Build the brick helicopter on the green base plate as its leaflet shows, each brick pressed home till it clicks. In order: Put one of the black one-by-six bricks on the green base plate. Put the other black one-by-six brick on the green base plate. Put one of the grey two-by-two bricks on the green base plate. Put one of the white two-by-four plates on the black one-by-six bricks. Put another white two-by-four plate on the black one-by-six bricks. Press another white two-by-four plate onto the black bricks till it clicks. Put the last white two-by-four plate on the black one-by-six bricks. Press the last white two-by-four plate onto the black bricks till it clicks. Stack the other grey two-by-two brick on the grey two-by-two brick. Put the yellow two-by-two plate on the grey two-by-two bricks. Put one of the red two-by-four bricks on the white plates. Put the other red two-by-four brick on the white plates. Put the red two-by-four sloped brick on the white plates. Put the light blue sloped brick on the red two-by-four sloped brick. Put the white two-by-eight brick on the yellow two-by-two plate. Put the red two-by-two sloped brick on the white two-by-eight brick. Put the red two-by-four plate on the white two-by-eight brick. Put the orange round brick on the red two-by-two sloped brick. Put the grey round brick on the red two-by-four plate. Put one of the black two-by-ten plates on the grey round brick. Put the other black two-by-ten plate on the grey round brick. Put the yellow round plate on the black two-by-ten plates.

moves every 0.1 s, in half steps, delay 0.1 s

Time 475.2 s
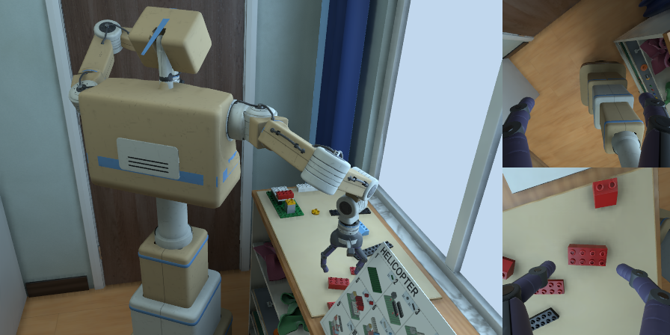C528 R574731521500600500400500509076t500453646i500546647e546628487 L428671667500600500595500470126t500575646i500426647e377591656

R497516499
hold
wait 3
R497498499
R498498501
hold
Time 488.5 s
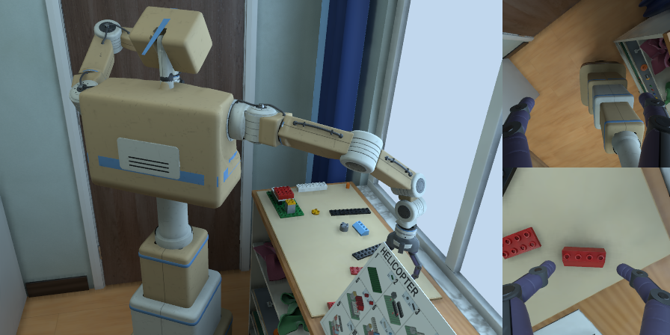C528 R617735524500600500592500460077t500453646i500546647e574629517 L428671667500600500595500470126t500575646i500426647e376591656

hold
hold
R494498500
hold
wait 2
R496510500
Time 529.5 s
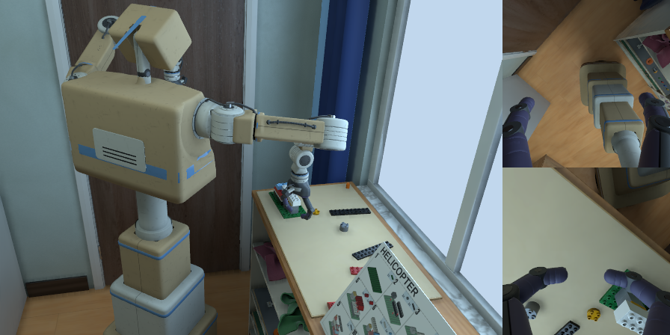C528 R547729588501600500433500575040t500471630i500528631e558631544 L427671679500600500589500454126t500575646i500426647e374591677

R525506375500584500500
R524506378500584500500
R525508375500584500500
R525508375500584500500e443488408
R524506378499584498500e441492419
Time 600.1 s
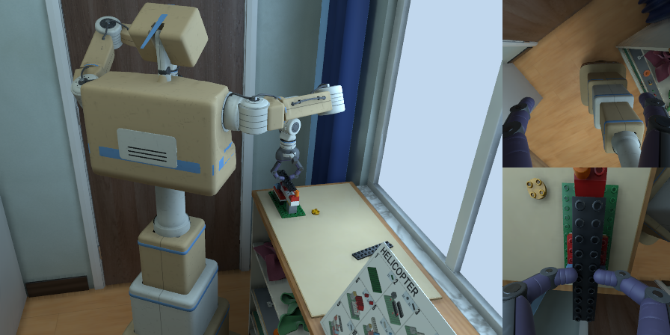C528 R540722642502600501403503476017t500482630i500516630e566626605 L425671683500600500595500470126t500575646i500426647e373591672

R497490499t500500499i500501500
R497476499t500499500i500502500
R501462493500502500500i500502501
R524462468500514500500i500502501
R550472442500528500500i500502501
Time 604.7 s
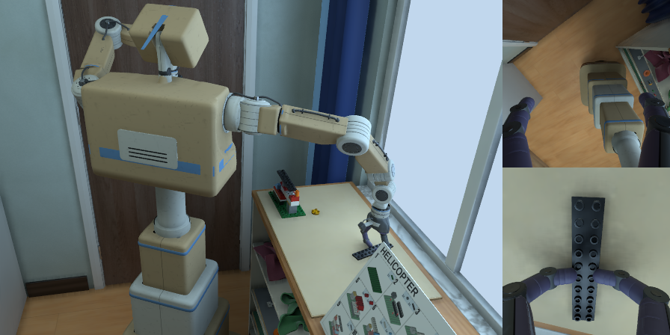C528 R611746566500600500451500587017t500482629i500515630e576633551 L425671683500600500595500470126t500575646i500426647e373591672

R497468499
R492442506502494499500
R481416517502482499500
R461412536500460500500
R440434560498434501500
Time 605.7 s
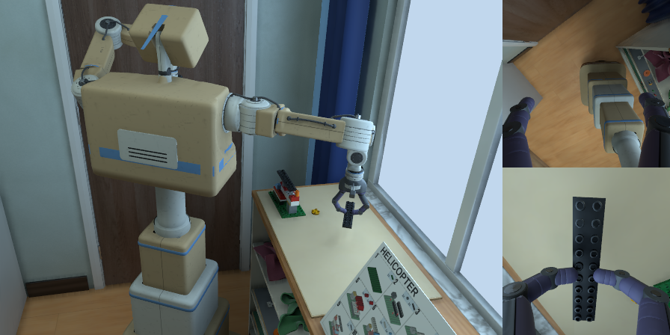C528 R589723590500600500401500517017t500483630i500516631e574628543 L425671683500600500595500470126t500575646i500426647e373591672

R418476584500406500500
R415476587500406500500
R419476586499408503500
R417476587499406503500e505488604 Le506500500
R417476587501406502500e498484609
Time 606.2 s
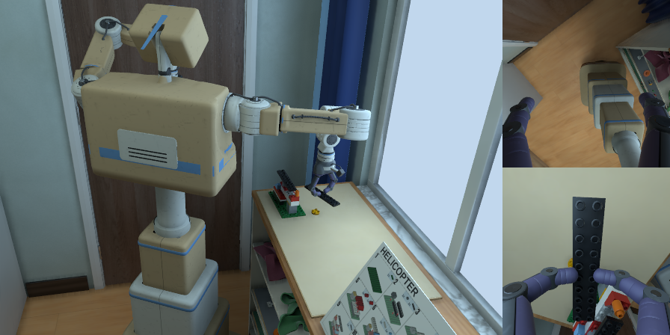C528 R568718613500600500423500436017t500483630i500516631e578628562 L425671683500600500595500470126t500575646i500426647e373591672

R419474586500408500500e486472612 Le503502501
R420476583500408500500e478466613
R426478577500416500500
R431482568501424502500
R445494555501438502500e467484572
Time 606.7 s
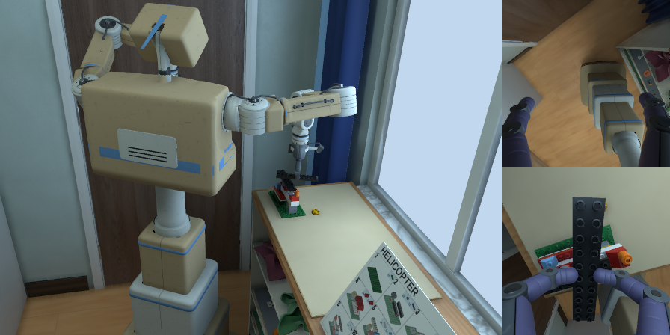C528 R547712634501600499495500400017t500483630i500516631e573622591 L424671683500600500595500470126t500575646i500426647e373591672

R461510540502454499500e470490558
R473518524502472499500e478500540
R487520510
R496516502501498502500
R499512498
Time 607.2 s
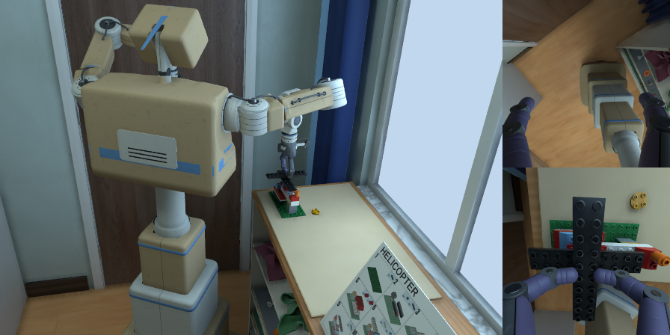C528 R540716642500600500525500403017t500483630i500516631e566620604 L424671683500600500595500470126t500575646i500426647e373592671

R498506496
hold
hold
R497498499
hold
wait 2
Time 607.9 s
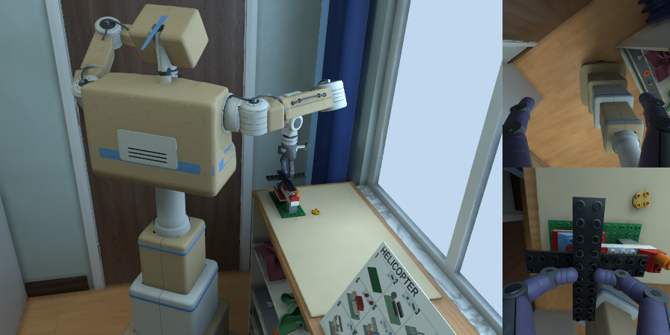C528 R540718642500600500524500403017t500483630i500516631e566622604 L424671683500600500595500470126t500575646i500426647e373591671

R499498498501500497500
R498498496500500496500
R498500496
hold
R497500499
R497502499
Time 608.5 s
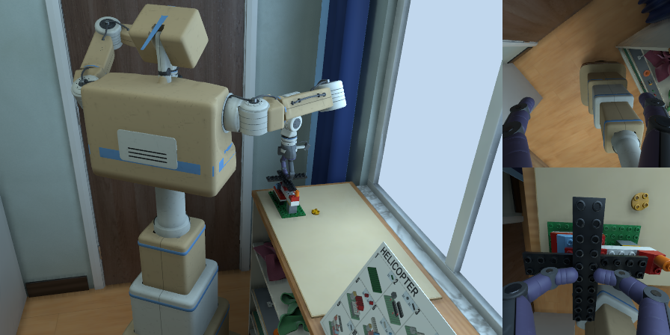C528 R540718642501600500524500403017t500483630i500516631e566622604 L424671683500600500595500470126t500575646i500426647e373591671

R497502499
R497502497
hold
hold
R497502497
R497506497
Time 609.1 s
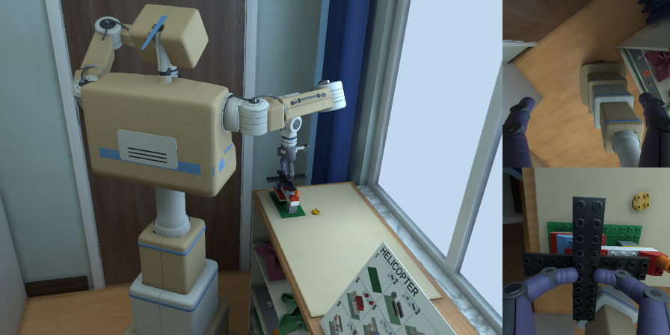C528 R540719642502600500524500403017t500483630i500516631e566623605 L424671683500600500595500470126t500575646i500426647e373591671

R497510497
R497514497
R497514497
R497514497
R498514496
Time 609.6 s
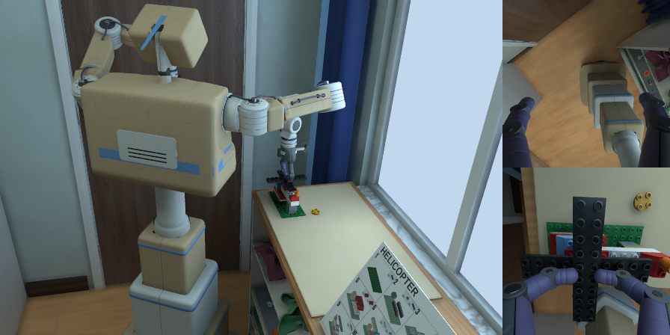C528 R540721642502600500524500403017t500483629i500517630e566623605 L424671683500600500595500470126t500575646i500426647e373592671

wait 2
R498504496t500505498i500491497
R498496496t500500501i500499500
R498494496t500498500i500502500
R497494497
R497494497
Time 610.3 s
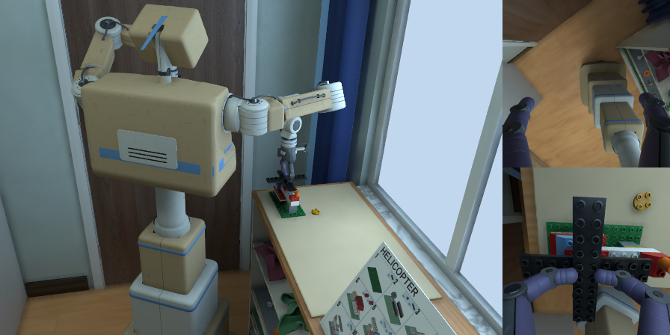C528 R540720642501600500524500403018t500482629i500517630e566623605 L425671683500600500595500470126t500575646i500426647e373592671

R497492497t500498500i500502500
R497478499i500502501
R501462497500506500500t500499501
R519462483500528500500t500499501
R540470470500554500500
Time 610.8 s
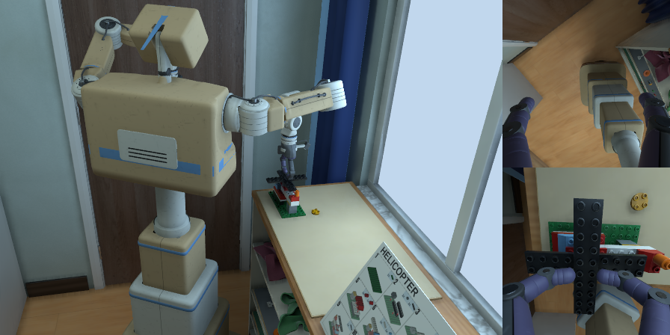C528 R541715642501600500521500402024t500479630i500520630e568620602 L424671683500600500595500470126t500575646i500426647e373591671

R555494460500576500500
R565514453500588500500e526514444
R568524450501590502500e523514441
R568526450501594502500
R565526453500590500500
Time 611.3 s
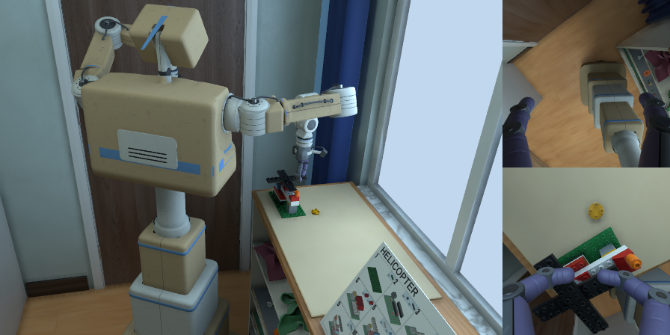C528 R555716632500600500457500410024t500479630i500520631e574622589 L425671683500600500595500470126t500575646i500426647e373591672

R558532456500582500500
R539550469500558500500
R521566483501530497500
R506566493501510497500
R499556498
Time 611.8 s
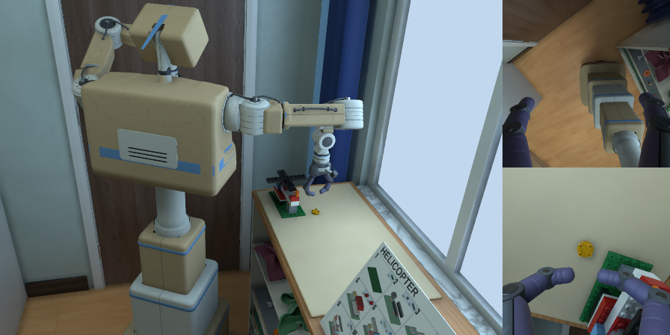C528 R569731623500600500413500452024t500479630i500520631e576631580 L425671683500600500595500470126t500575646i500426647e373591672

R496538500
R496524500
R497508499
hold
hold
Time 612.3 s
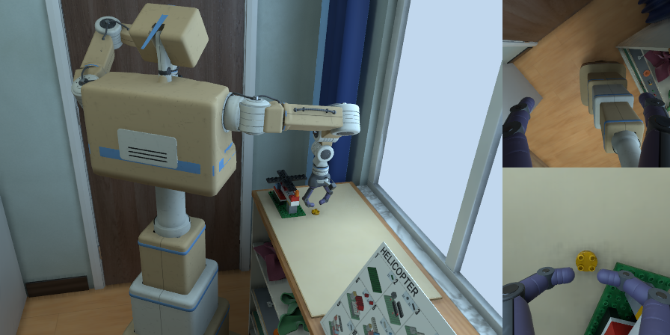C528 R569739624500600500413500451024t500479630i500520631e575634582 L425671683500600500595500470126t500575646i500426647e373591672

R497508499
R497520499
R497524497
R497522499
R497516497
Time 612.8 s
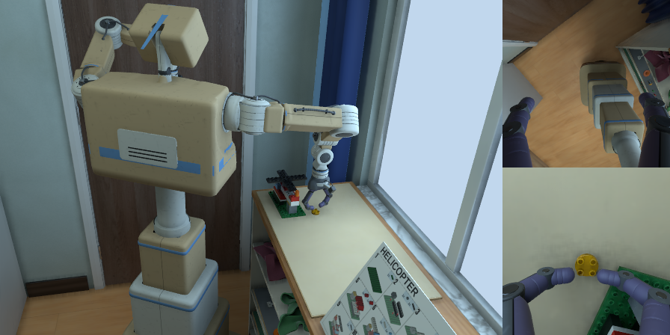C528 R569743624500600500413500451024t500479630i500520631e575636583 L425671683500600500595500470126t500575646i500426647e373591672

R497508497
R497502499
hold
hold
hold
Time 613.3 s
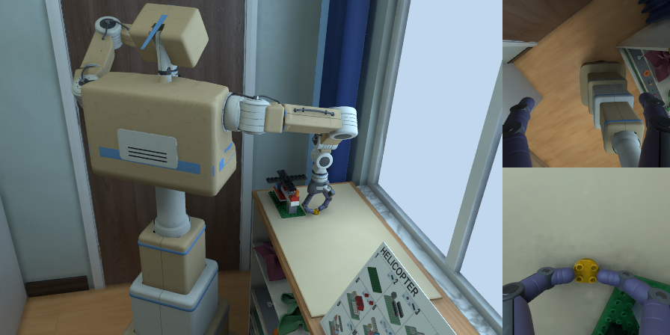C528 R569746624500600500413500451024t500479630i500520631e574637584 L425671683500600500595500470126t500575646i500426647e373591672

Rt500506500i500495500
hold
Ri500495500
Rt500499500i500498500
Rt500501498i500494497
Rt500505496i500489494
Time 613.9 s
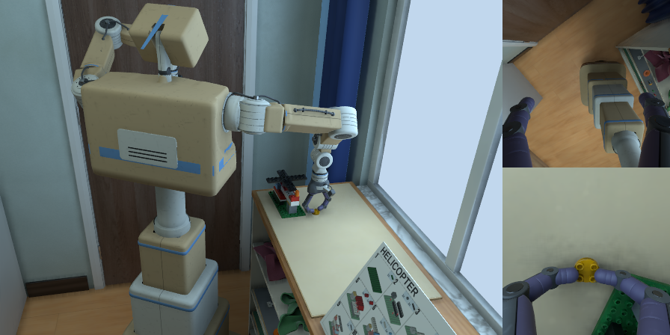C528 R569746624500600500413500451017t500482630i500516631e574637584 L425671683500600500595500470126t500575646i500426647e373591672

Rt500509494i500485491
Ri500486492
R497486497t500510495i500485492
R497470497
R497442499e507468491
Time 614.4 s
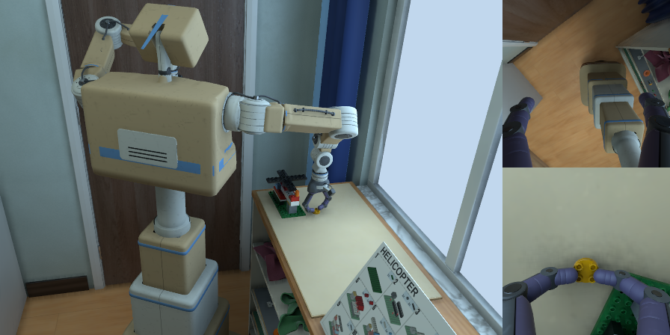C528 R569744623500600500413500451017t500482630i500516631e574637584 L425671683500600500595500470126t500575646i500426647e373591672

R497410499
R487394505498504501500
R472394516498508501500
R448414531498512501500
R421446550498520501500
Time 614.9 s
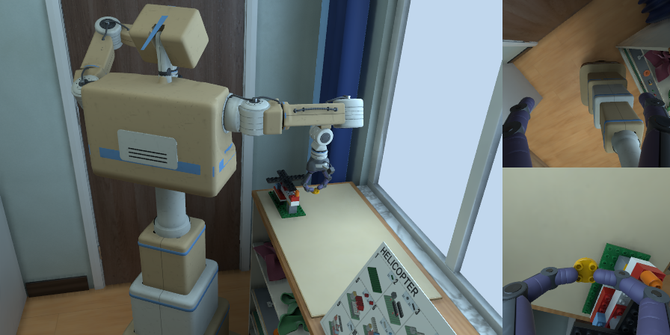C528 R563719627500600501410501456017t500483630i500516631e576625581 L425671683500600500595500470126t500575646i500426647e373592671

R409470557498522501500
R411476557498522501500e473484585
R428480545500518500500
R442486533500514500500
R459496521501510502500e479492539
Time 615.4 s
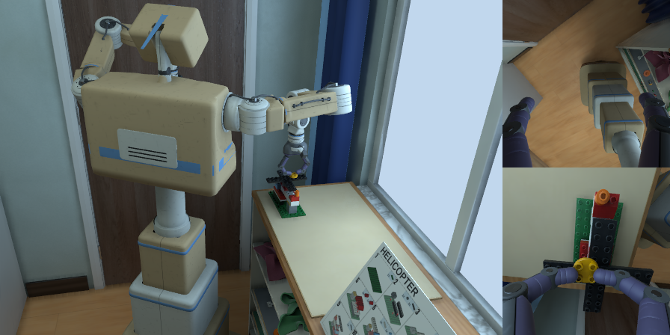C528 R544714640501600500404501472017t500483630i500516631e570623597 L424671683500600500595500470126t500575646i500426647e373591672

R473502513501506502500e484490528
R489506505e488498518
R496508502
R497506499
hold
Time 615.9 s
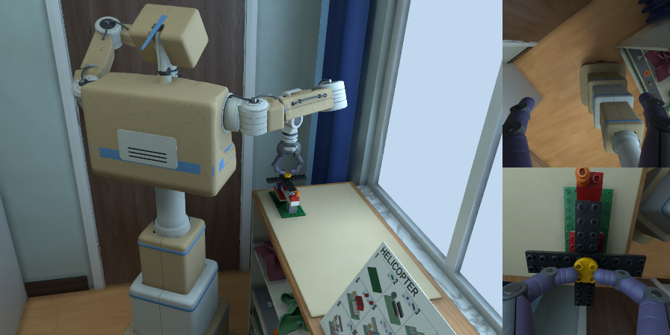C528 R540716642500600500403500475017t500483630i500516631e567622603 L424671683500600500595500470126t500575646i500426647e373591671

hold
R497498499
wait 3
R497500497499500498500
R497502497497500497500
hold
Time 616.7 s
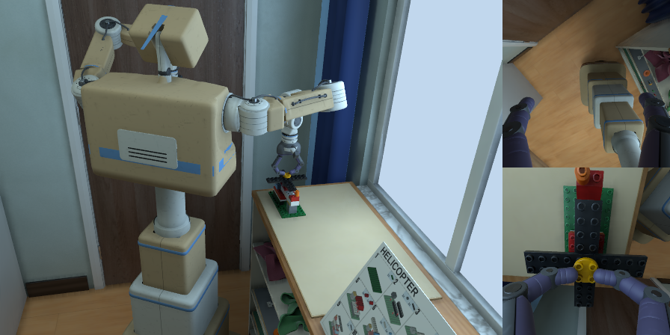C528 R540716642500600500403500475017t500483630i500516631e567622603 L425671683500600500595500470126t500575646i500426647e373591671

R497500499
R497500499
R497500499
R499502498
R499502498
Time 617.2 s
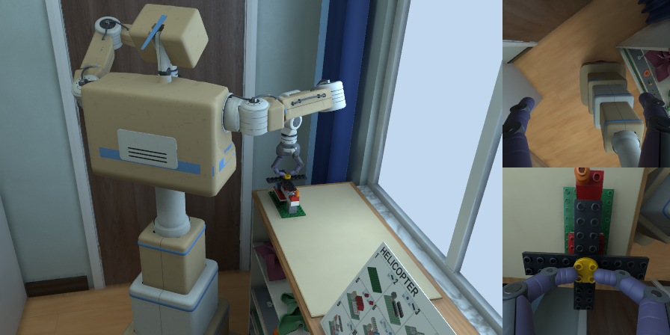C528 R540717642501600499403501475017t500483630i500516631e566623605 L425671683500600500595500470126t500575646i500426647e373591671

hold
hold
R497504497
R497508497
R497510497
R499512498
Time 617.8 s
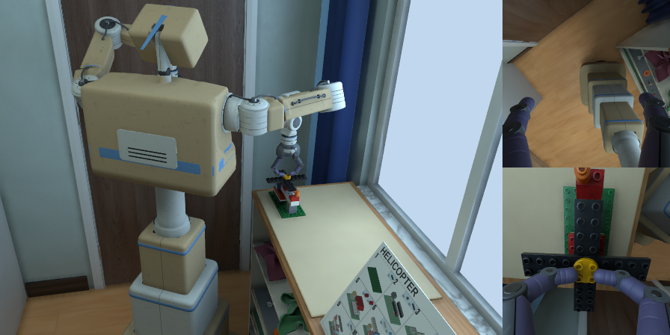C528 R540718642501600499403501475017t500482630i500516630e566623605 L424671683500600500595500470126t500575646i500426647e373591672

R499512498
R497514497
R497514497
hold
hold
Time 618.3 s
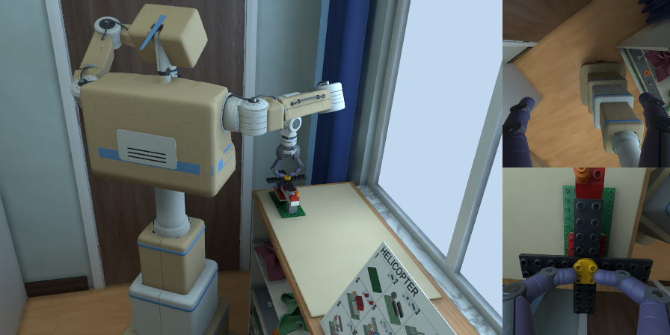C528 R540719642501600499403501475018t500482629i500516629e566624605 L424671683500600500595500470126t500575646i500426647e373592672

R499504498t500505498i500492497
R499496498t500500501i500499500
R499494498t500498500i500502500
R497494497
hold
R497492497i500502500
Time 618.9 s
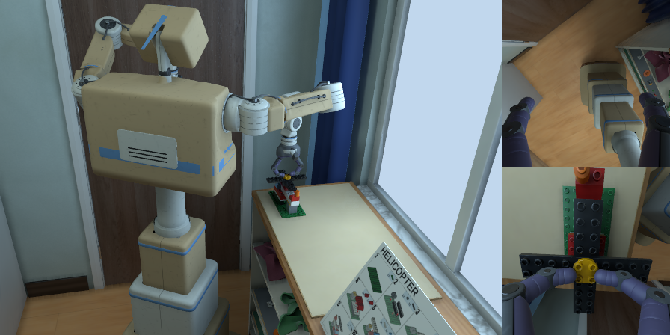C528 R540719643501600499403501475020t500480629i500517629e566624605 L425671683500600500595500470126t500575646i500426647e373591671

R498478496t500499501i500502501
R497458497
R494428490e499444492
R489404479t500495500i500506501e498422484
R482400466t500486504i500518508e496418476
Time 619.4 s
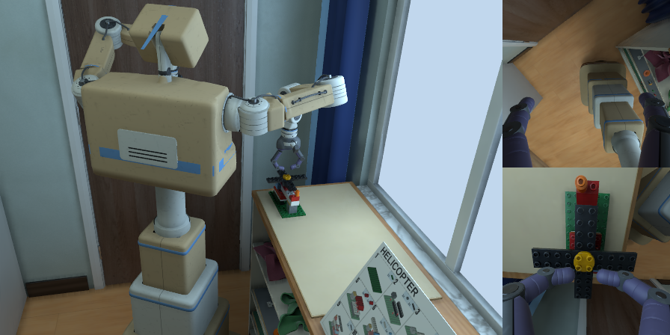C528 R539705641501600500403501475025t500478630i500520630e567613602 L425671683500600500595500470126t500575646i500426647e373591672

R479416459t500484507i500518508e496434474
R484438466e497454477
R488460477e496470486
R493480488i500502501e493482499
hold
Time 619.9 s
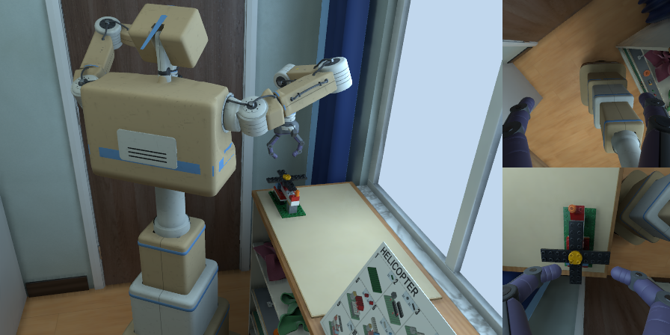C528 R536691634501600500403501475058t500463637i500537638e566602596 L424671683500600500595500470126t500575646i500426647e373591672

hold
hold
R497496497t500499501
hold
hold
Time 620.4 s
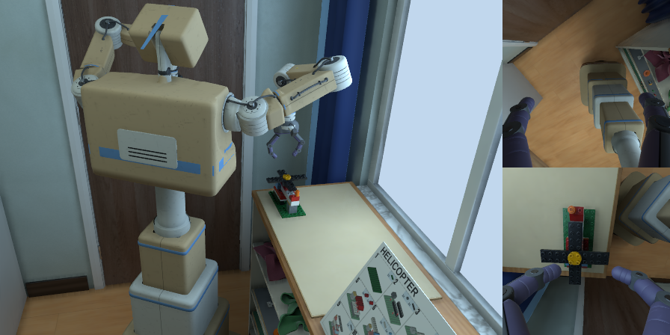C528 R536691633501600499403501475060t500462638i500538639e566601596 L425671683500600500595500470126t500575646i500426647e373591672

hold
hold
hold
hold
hold
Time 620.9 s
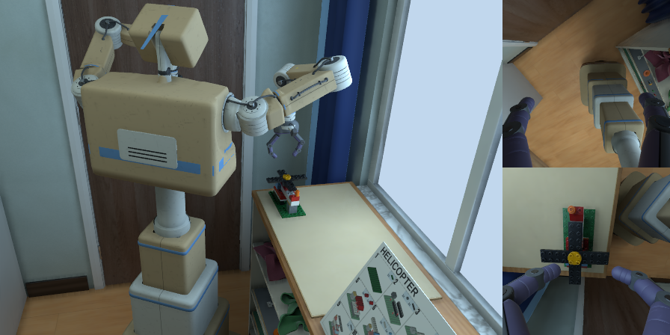C528 R536691633501600499403501475060t500462638i500538639e566601596 L424671683500600500595500470126t500575646i500426647e373591672

done
